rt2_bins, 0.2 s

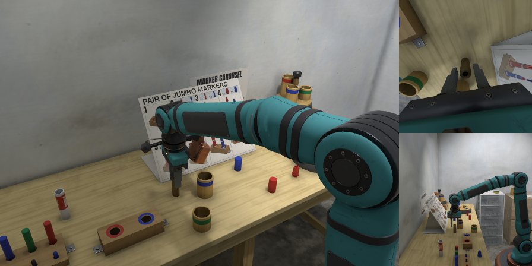R 678 41 861, 0 0 -100, 99 -17 0, 36. Camera -35 424 1483, 73 -48 -49, -55 -83 0

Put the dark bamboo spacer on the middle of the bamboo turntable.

0 128 128 128 128 128 128 255
